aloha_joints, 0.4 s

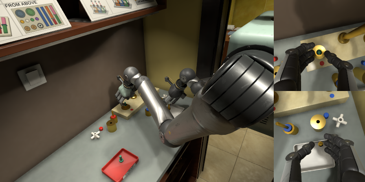R joints 24 33 -66 122 72 -97 90, 493 -150 65, 50 -4 -87, -5 -100 2, 26, tips 0 -23 145, 23 21 146, 0 21 147, -23 21 146. L joints 29 -10 -24 82 25 -83 78, 691 16 95, 48 -11 -87, -22 -98 1, 26, tips 0 23 145, 23 -21 147, 0 -21 147, -23 -21 147. Torso joints 809. Base. Camera 13 564 664, 62 -60 -51, -73 -68 -9
[0.512, -0.170, -0.421, 1.433, 0.442, -1.454, 1.366, 0.21, 0.000, 0.023, 0.145, 0.023, -0.021, 0.147, 0.000, -0.021, 0.147, -0.023, -0.021, 0.147, 0.427, 0.571, -1.157, 2.133, 1.253, -1.691, 1.574, 0.21, 0.000, -0.023, 0.145, 0.023, 0.021, 0.146, 0.000, 0.021, 0.147, -0.023, 0.021, 0.146, 0.809, 0.000, 0.000, 0.000]

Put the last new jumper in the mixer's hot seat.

[0.483, -0.191, -0.386, 1.403, 0.416, -1.395, 1.350, 0.21, 0.000, 0.023, 0.145, 0.023, -0.022, 0.147, 0.000, -0.021, 0.147, -0.023, -0.021, 0.147, 0.309, 0.523, -1.052, 2.102, 1.189, -1.613, 1.550, 0.21, 0.000, -0.023, 0.145, 0.023, 0.021, 0.146, 0.000, 0.021, 0.147, -0.023, 0.021, 0.146, 0.808, 0.000, 0.000, -0.001]
